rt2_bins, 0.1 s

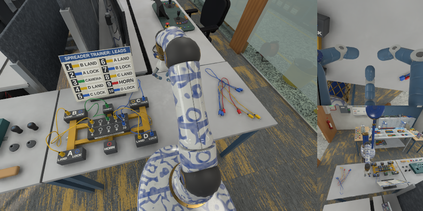R 618 -52 974, -2 -8 -100, -15 -99 8, 33, tips 0 -29 133, 19 11 133, -19 11 133. Base. Camera 11 134 1584, 56 -13 -81, -23 -97 0

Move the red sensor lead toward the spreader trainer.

0 135 121 127 131 128 128 207 128 129 128 128 128 128 128 128 128 128 128 128
